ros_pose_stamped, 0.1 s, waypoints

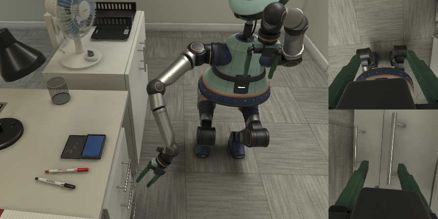R 521 -475 416, 25 -59 -76, -2 -79 61, 50. L 409 -34 960, 0 0 -100, 0 -100 0, 80. Camera 1248 -343 1514, -75 -3 -66, -4 100 -1
right_pose: {position: {x: 0.5209, y: -0.4749, z: 0.4158}, orientation: {x: 0.938, y: 0.034, z: 0.124, w: 0.321}}
right_gripper: {position: 0.0501}
left_pose: {position: {x: 0.4095, y: -0.0336, z: 0.9595}, orientation: {x: 1.000, y: 0.000, z: 0.000, w: 0.001}}
left_gripper: {position: 0.0800}

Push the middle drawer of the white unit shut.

right_pose: {position: {x: 0.5206, y: -0.4709, z: 0.4171}, orientation: {x: 0.938, y: 0.033, z: 0.124, w: 0.323}}
left_pose: {position: {x: 0.4097, y: -0.0336, z: 0.9591}, orientation: {x: 1.000, y: 0.000, z: 0.001, w: 0.001}}
